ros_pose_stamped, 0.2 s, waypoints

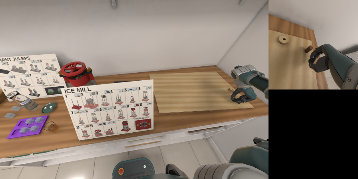R 371 -741 58, 0 0 -100, -56 -83 0, 14, tips 15 33 124, 24 62 125, 6 62 125, -10 42 56, -22 42 51. Base. Head -9 49. Camera 129 -18 556, 65 -10 -75, -15 -99 0
pose: {position: {x: 0.3713, y: -0.7413, z: 0.0585}, orientation: {x: 0.955, y: -0.295, z: 0.000, w: 0.002}}
gripper: {position: 0.0139}
thumb: {thumb_x: 0.0151, thumb_y: 0.0330, thumb_z: 0.1244}
index: {index_x: 0.0238, index_y: 0.0620, index_z: 0.1252}
middle: {middle_x: 0.0059, middle_y: 0.0619, middle_z: 0.1251}
ring: {ring_x: -0.0103, ring_y: 0.0424, ring_z: 0.0559}
little: {little_x: -0.0219, little_y: 0.0416, little_z: 0.0511}
base: {forward: 0.0000, left: 0.0000, turn_left: 0.000}
head: {pan: -0.150, tilt: 0.849}

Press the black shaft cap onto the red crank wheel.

pose: {position: {x: 0.3713, y: -0.7413, z: 0.0614}, orientation: {x: 0.955, y: -0.295, z: -0.001, w: 0.002}}
gripper: {position: 0.0000}
thumb: {thumb_x: 0.0169, thumb_y: 0.0474, thumb_z: 0.1199}
index: {index_x: 0.0226, index_y: 0.0550, index_z: 0.1236}
middle: {middle_x: 0.0059, middle_y: 0.0553, middle_z: 0.1227}
ring: {ring_x: -0.0106, ring_y: 0.0427, ring_z: 0.0555}
little: {little_x: -0.0212, little_y: 0.0407, little_z: 0.0519}
base: {forward: 0.0000, left: 0.0001, turn_left: 0.000}
